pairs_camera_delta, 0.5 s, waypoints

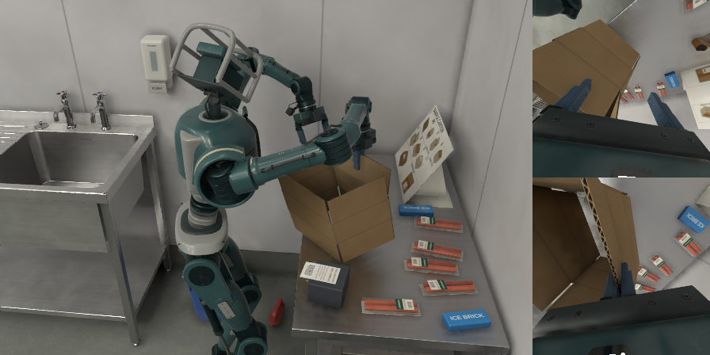R 307 -40 1712, 6 88 48, 81 -32 49, 3. L 183 -125 1845, 28 95 13, 81 -31 51, 100. Base. Camera 1174, -2 -86 -52

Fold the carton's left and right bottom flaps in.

R: position x=+48 y=+21 z=+54 rotation rx=+0.0 ry=-0.1 rz=+0.1 grip=-3 | L: position x=+9 y=+32 z=+3 | base forward=+0 left=+0 turn_left=+0.0
